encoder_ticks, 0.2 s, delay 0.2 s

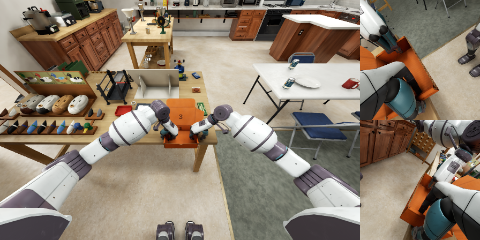R joints 38 41 -44 105 76 -71 -51, 536 -114 854, 0 0 -100, 0 100 0, 21, tips 22 29 154, 22 87 155, 9 54 93. L joints 46 32 -54 103 54 -90 -36, 544 96 841, 1 44 -90, -1 90 44, 5, tips 22 -44 151, 23 -84 154, 8 -55 82. Torso joints 558. Base. Head 0 50. Camera 119 0 1534, 64 0 -77, 0 -100 0
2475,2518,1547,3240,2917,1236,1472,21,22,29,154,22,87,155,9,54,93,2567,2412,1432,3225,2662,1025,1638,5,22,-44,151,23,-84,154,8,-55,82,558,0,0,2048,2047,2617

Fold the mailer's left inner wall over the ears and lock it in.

2476,2517,1546,3240,2917,1236,1472,22,21,29,154,22,87,155,9,54,93,2569,2411,1429,3223,2659,1022,1639,0,25,-63,145,26,-64,148,8,-55,80,558,0,0,2048,2047,2616
